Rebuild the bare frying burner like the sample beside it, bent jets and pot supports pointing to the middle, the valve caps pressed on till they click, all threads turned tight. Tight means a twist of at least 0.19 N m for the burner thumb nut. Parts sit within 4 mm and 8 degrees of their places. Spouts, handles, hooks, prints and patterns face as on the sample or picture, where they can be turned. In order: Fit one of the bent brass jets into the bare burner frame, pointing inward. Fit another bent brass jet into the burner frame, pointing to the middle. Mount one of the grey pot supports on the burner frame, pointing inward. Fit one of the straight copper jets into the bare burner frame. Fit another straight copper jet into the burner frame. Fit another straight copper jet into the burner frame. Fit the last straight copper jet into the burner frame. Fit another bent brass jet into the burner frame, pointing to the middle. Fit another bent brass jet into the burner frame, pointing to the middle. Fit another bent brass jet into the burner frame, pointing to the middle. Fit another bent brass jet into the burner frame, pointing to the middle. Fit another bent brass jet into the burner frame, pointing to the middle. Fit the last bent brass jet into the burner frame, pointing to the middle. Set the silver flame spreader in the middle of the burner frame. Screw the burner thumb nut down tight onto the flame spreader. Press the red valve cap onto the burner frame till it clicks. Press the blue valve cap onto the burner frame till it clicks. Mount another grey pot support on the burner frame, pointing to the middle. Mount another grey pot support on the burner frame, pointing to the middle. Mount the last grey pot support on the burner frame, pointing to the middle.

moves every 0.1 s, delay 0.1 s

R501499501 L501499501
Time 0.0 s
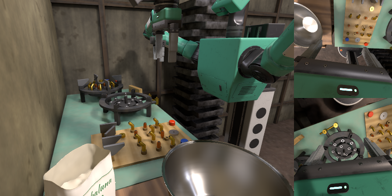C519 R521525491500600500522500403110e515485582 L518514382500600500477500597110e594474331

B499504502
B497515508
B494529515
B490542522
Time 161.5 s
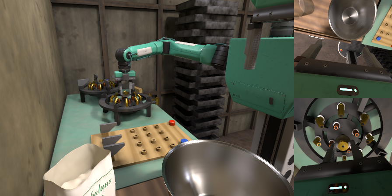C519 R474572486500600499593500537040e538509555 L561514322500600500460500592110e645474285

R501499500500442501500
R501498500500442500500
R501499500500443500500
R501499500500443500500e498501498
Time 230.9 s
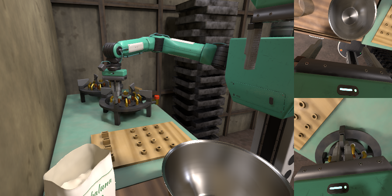C519 R466565454500600499403500524009e521503530 L561514322500600500460500592110e645474285

R501508500
R501510501
R501510501
R501508501
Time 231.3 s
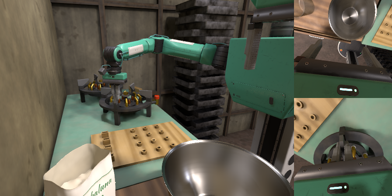C519 R466569454500600499403500524009e521505530 L561514322500600500460500592110e645474285

hold
R501500501
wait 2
R501500501500500500515
hold
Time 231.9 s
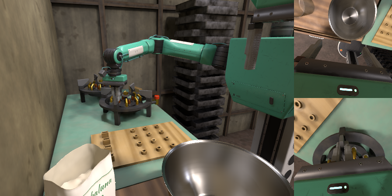C519 R466571454500600499403500524009e521506530 L561514322500600500460500592110e645474285

hold
hold
R501494500500500500540
R501485500500500500540
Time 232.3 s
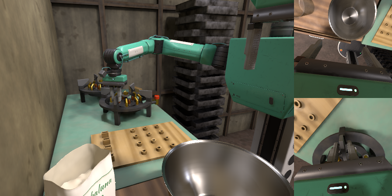C519 R466571454500600499403500524034e521506530 L561514322500600500460500592110e645474285

R501471500500500501540
R501458500500500501540e502483497
R501450500500500500526e502478494
R501449500
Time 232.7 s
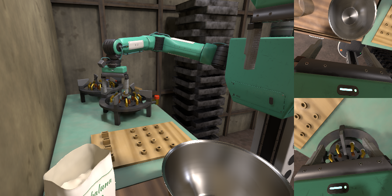C519 R466558454499600499403500524110e522502530 L561514322500600500460500592110e645474285

R501456500
R501469500
R501482500
hold
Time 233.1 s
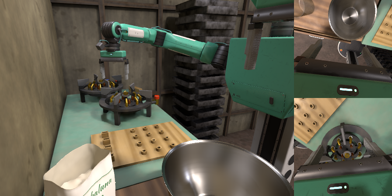C519 R466542454500600499403500524110e523495529 L561514322500600500460500592110e645474285

hold
R501499501
hold
hold
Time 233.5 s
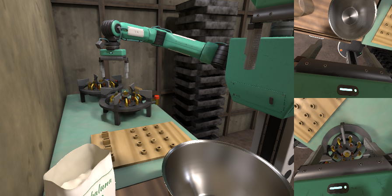C519 R466541454500600499403500524110e523494528 L561514322500600500460500592110e645474285

hold
hold
hold
hold
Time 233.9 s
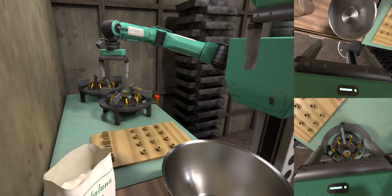C519 R466541454500600499403500524110e523494528 L561514322500600500460500592110e645474285

hold
hold
hold
hold
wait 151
done
